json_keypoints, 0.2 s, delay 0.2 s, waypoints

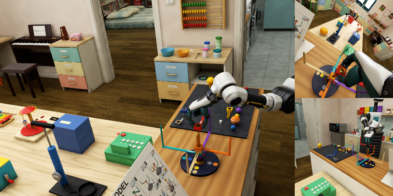R 630 -282 218, 7 5 -100, 64 -77 1, 26, tips 15 25 124, 23 66 125, 6 67 125, -10 42 56, -22 42 51. Base. Camera 1159 559 894, -31 -83 -46, -90 41 -13
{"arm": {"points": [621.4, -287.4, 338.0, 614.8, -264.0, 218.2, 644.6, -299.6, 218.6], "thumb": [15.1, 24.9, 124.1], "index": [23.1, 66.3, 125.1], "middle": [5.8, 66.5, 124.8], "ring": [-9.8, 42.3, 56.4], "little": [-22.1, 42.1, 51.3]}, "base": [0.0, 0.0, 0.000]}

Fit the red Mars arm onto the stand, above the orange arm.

{"arm": {"points": [615.9, -301.4, 337.6, 614.2, -282.3, 218.0, 635.0, -306.9, 218.2], "thumb": [16.1, 47.9, 117.1], "index": [21.7, 54.3, 121.4], "middle": [5.5, 57.6, 121.6], "ring": [-9.8, 43.3, 55.4], "little": [-21.2, 40.7, 52.6]}, "base": [-0.6, -0.5, 0.002]}
